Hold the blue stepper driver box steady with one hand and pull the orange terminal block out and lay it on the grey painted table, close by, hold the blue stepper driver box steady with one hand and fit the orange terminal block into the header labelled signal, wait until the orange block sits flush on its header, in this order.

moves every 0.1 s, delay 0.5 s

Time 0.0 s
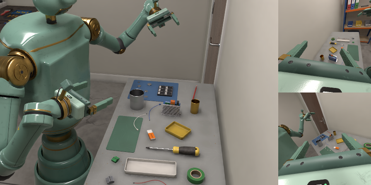C532 R467623447563512576575512436110e389673414 L533614575529521407410539481110e471656630

hold
B499503502
B495511507
B490521513
B486529517
L499500504 B484533520
B484532520
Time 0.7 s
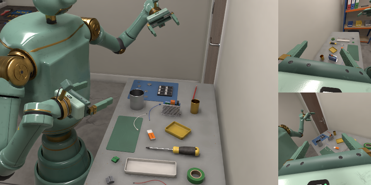C532 R468623448563511577576512436110e389673414 L533614575529522407410539481110e470656631

B487527517
R499500498 B491520512
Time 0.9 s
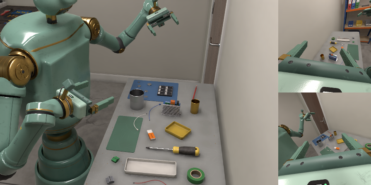C532 R469623453562511578577513437110e391673418 L532614581530522407410539480110e468656636

B495511506
hold
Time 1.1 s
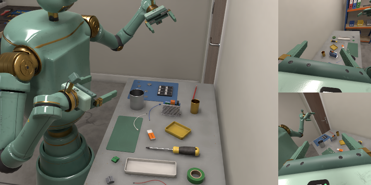C532 R471623466559512580579512440110e393673426 L529614597534521408411539476110e465656646

hold
hold
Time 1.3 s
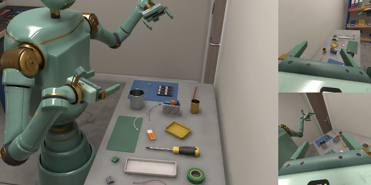C532 R472623473557512581580512442110e396673432 L527614605536521409412539474110e461656654

hold
hold
